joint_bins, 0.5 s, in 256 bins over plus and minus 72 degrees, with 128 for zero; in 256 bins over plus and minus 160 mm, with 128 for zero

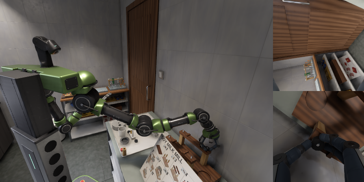R joints 64 56 53 -14 -71 -159, 382 -895 171, 0 0 -100, -8 100 0, 18, tips 0 -22 143, 12 10 145, -12 16 145. L joints -18 5 127 -2 -101 -2, 598 58 191, 90 -28 -33, -30 14 -94, 126, tips 0 103 127, 12 -102 129, -12 -102 129. Torso joints 558. Base. Camera -381 -787 805, 83 43 -36, 46 -89 -1

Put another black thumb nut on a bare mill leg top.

124 146 90 93 110 203 0 128 126 130 128 130 130 128 130 129 128 128 128 128 128 128 255 128 128 128 128 128 128 128 128 128 128 128 128 128
